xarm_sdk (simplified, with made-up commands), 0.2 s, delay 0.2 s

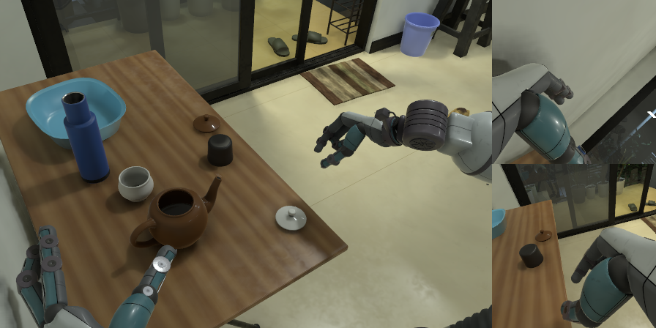R 397 -369 852, 59 24 -77, 32 -95 -5, 20, tips 22 29 153, 23 84 154, 8 54 92. L 665 162 1104, 24 -97 1, -94 -24 -26, 119, tips 21 13 152, 30 -130 154, 6 -130 154. Camera 454 429 1549, 12 -71 -69, -98 -20 4
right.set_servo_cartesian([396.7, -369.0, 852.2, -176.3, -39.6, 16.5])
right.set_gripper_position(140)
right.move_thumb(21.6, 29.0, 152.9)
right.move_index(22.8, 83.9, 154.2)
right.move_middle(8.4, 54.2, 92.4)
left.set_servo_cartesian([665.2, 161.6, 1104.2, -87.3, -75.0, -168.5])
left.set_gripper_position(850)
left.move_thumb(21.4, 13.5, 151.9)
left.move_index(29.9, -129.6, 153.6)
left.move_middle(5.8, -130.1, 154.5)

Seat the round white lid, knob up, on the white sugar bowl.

right.set_servo_cartesian([384.9, -301.5, 791.1, -178.9, -29.4, 19.5])
right.set_gripper_position(165)
right.move_thumb(21.6, 28.0, 152.9)
right.move_index(22.4, 88.4, 154.7)
right.move_middle(8.4, 54.2, 93.4)
left.set_servo_cartesian([665.3, 161.7, 1104.3, -87.2, -75.0, -168.6])
